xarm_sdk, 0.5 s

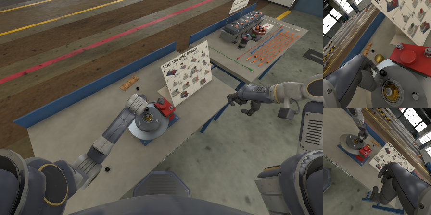R 380 -308 313, 0 0 -100, 70 71 0, 16, tips 17 25 107, 17 69 108, 6 43 74, -10 40 66, -21 39 60. L 492 102 137, 0 -1 -100, -98 -18 0, 12, tips 15 -28 125, 15 -66 125, 7 -44 74, -10 -40 66, -21 -39 60. Base. Head 0 57. Camera 101 0 757, 54 0 -84, 0 -100 0
right.set_servo_cartesian([380.4, -308.1, 313.3, 180.0, 0.3, 135.6])
right.set_gripper_position(144)
right.move_thumb(16.9, 24.6, 106.5)
right.move_index(17.0, 68.7, 107.9)
right.move_middle(6.4, 43.1, 73.9)
right.move_ring(-9.7, 40.3, 66.3)
right.move_little(-21.0, 39.4, 59.8)
left.set_servo_cartesian([491.6, 101.5, 137.0, 179.9, -0.4, -79.8])
left.set_gripper_position(107)
left.move_thumb(15.4, -27.5, 124.6)
left.move_index(15.3, -65.6, 125.3)
left.move_middle(6.7, -43.6, 74.1)
left.move_ring(-9.8, -40.1, 66.1)
left.move_little(-21.4, -39.2, 59.6)
base.move(0.0, 0.0, 0.0)
head.move(0.1, 57.3)

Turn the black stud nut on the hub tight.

right.set_servo_cartesian([382.3, -309.8, 312.2, 180.0, 0.3, 135.6])
right.set_gripper_position(145)
right.move_thumb(16.9, 24.0, 106.6)
right.move_index(17.3, 69.0, 107.6)
right.move_middle(6.4, 43.5, 73.3)
right.move_little(-21.7, 39.5, 59.3)
left.set_servo_cartesian([503.6, 86.5, 135.6, 179.8, -0.2, -79.9])
left.set_gripper_position(97)
left.move_thumb(15.4, -28.0, 124.3)
left.move_index(14.7, -65.0, 124.8)
left.move_middle(6.6, -43.6, 74.2)
left.move_ring(-9.9, -40.0, 66.2)
left.move_little(-21.4, -39.5, 59.7)
base.move(0.1, 0.1, 0.0)
